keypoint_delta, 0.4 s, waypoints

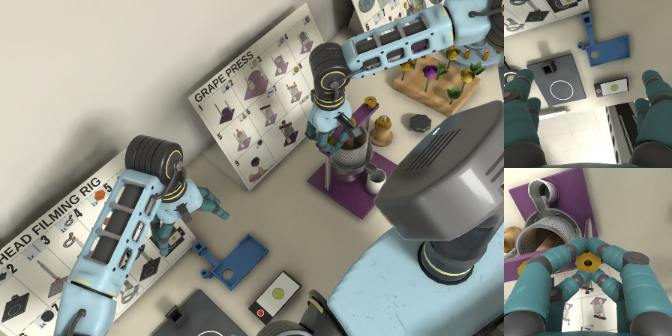R 66 806 604, 1 100 0, -85 1 -53, 0, tips 19 -6 131, 19 5 131, -19 6 131, -19 -1 130. L -220 761 396, 0 100 0, 86 0 52, 112, tips 19 66 131, 19 -66 131, -19 -66 131, -19 66 131. Base. Camera 1014, -11 82 56, 99 13 0

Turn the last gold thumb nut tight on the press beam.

R500498499510501507492501494t500491500i500510499m500509500r500486500 L500500500 B500500500
